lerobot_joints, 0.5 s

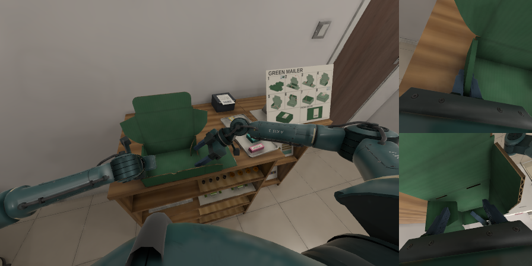R joints 64 53 -84 101 -73 42 -49, 464 -108 45, 13 72 -68, -98 18 1, 77. L joints 61 36 -86 114 25 -79 82, 490 103 29, 63 -2 -78, -1 -100 1, 9. Torso joints 364. Base. Head -15 42. Camera 110 -22 499, 72 -19 -67, -26 -97 0
{"right_j1.pos": 63.7, "right_j2.pos": 53.3, "right_j3.pos": -83.7, "right_j4.pos": 101.2, "right_j5.pos": -73.5, "right_j6.pos": 41.6, "right_j7.pos": -49.4, "right_grip.pos": 70, "left_j1.pos": 61.1, "left_j2.pos": 36.1, "left_j3.pos": -86.2, "left_j4.pos": 114.2, "left_j5.pos": 25.1, "left_j6.pos": -79.4, "left_j7.pos": 82.0, "left_grip.pos": 9, "t1.pos": 364.2, "forward.pos": 0.0, "left.pos": 0.0, "turn_left.pos": 0.0, "pan.pos": -15.0, "tilt.pos": 42.1}

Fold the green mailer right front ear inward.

{"right_j1.pos": 47.0, "right_j2.pos": 65.2, "right_j3.pos": -68.8, "right_j4.pos": 93.5, "right_j5.pos": -41.4, "right_j6.pos": 57.3, "right_j7.pos": -92.6, "right_grip.pos": 59, "left_j1.pos": 59.6, "left_j2.pos": 37.2, "left_j3.pos": -86.8, "left_j4.pos": 117.6, "left_j5.pos": 22.7, "left_j6.pos": -80.8, "left_j7.pos": 83.8, "left_grip.pos": 7, "t1.pos": 364.1, "forward.pos": 0.0, "left.pos": 0.1, "turn_left.pos": 0.0, "pan.pos": -15.0, "tilt.pos": 42.1}
